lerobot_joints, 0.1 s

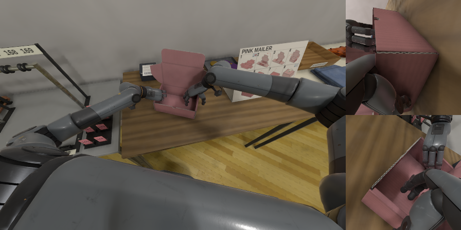R joints 73 48 -81 99 97 -53 -32, 541 -30 850, 1 -18 -98, -3 98 -18, 72, tips 17 3 124, 28 95 125, 6 90 125, -16 90 121. L joints 12 58 -33 112 71 -32 -75, 580 192 810, 68 -4 -73, 2 100 -4, 4, tips 16 -38 122, 24 -57 124, 6 -59 123, -14 -60 121. Torso joints 629. Base. Head 12 58. Camera 117 13 1370, 52 11 -85, 20 -98 0
{"right_j1.pos": 73.2, "right_j2.pos": 48.3, "right_j3.pos": -80.6, "right_j4.pos": 98.8, "right_j5.pos": 97.0, "right_j6.pos": -53.4, "right_j7.pos": -32.2, "right_grip.pos": 75, "right_thumb_x.pos": 16.9, "right_thumb_y.pos": 3.4, "right_thumb_z.pos": 123.9, "right_index_x.pos": 27.9, "right_index_y.pos": 94.5, "right_index_z.pos": 124.9, "right_middle_x.pos": 5.6, "right_middle_y.pos": 90.3, "right_middle_z.pos": 124.8, "right_ring_x.pos": -16.4, "right_ring_y.pos": 89.9, "right_ring_z.pos": 121.1, "left_j1.pos": 12.4, "left_j2.pos": 57.8, "left_j3.pos": -32.9, "left_j4.pos": 112.0, "left_j5.pos": 70.5, "left_j6.pos": -31.6, "left_j7.pos": -75.2, "left_grip.pos": 4, "left_thumb_x.pos": 15.5, "left_thumb_y.pos": -37.5, "left_thumb_z.pos": 122.0, "left_index_x.pos": 24.4, "left_index_y.pos": -56.7, "left_index_z.pos": 124.0, "left_middle_x.pos": 5.6, "left_middle_y.pos": -58.8, "left_middle_z.pos": 122.7, "left_ring_x.pos": -13.7, "left_ring_y.pos": -59.9, "left_ring_z.pos": 120.8, "t1.pos": 629.3, "forward.pos": 0.0, "left.pos": 0.0, "turn_left.pos": 0.0, "pan.pos": 11.6, "tilt.pos": 58.0}

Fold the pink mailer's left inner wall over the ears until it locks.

{"right_j1.pos": 74.5, "right_j2.pos": 52.3, "right_j3.pos": -79.8, "right_j4.pos": 102.8, "right_j5.pos": 98.4, "right_j6.pos": -53.9, "right_j7.pos": -30.1, "right_grip.pos": 76, "right_thumb_x.pos": 17.1, "right_thumb_y.pos": 1.9, "right_thumb_z.pos": 123.4, "right_index_x.pos": 27.2, "right_index_y.pos": 91.4, "right_index_z.pos": 125.2, "right_middle_x.pos": 5.6, "right_middle_y.pos": 90.8, "right_middle_z.pos": 124.9, "right_ring_x.pos": -16.2, "right_ring_y.pos": 91.2, "right_ring_z.pos": 121.0, "left_j1.pos": 12.4, "left_j2.pos": 57.6, "left_j3.pos": -33.3, "left_j4.pos": 110.9, "left_j5.pos": 72.5, "left_j6.pos": -30.0, "left_j7.pos": -78.9, "left_grip.pos": 0, "left_thumb_x.pos": 20.6, "left_thumb_y.pos": -66.3, "left_thumb_z.pos": 108.0, "left_index_x.pos": 23.4, "left_index_y.pos": -39.7, "left_index_z.pos": 115.7, "left_middle_x.pos": 5.6, "left_middle_y.pos": -53.6, "left_middle_z.pos": 120.7, "left_ring_x.pos": -13.8, "left_ring_y.pos": -56.0, "left_ring_z.pos": 119.2, "t1.pos": 629.3, "forward.pos": 0.0, "left.pos": 0.0, "turn_left.pos": 0.0, "pan.pos": 11.6, "tilt.pos": 58.0}
